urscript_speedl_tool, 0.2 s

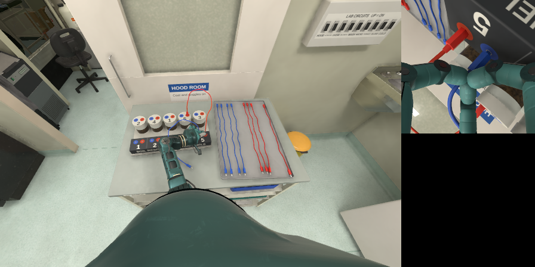R -11 701 517, 38 55 74, -92 34 22, 1, tips 0 -9 138, 7 4 133, -7 4 139. Base. Head -8 54. Camera 1651, 0 81 58, 100 0 0

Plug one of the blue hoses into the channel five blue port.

speedl(in_tool([0.025, 0.010, 0.011, -0.19, 0.43, 0.00]), a=5)
rq_move(255)
set_thumb([0.000, 0.000, 0.000])
set_index([0.000, 0.000, 0.000])
set_middle([0.000, 0.000, 0.000])
set_base([0.000, 0.000, 0.00])
set_head([0.00, 0.00])
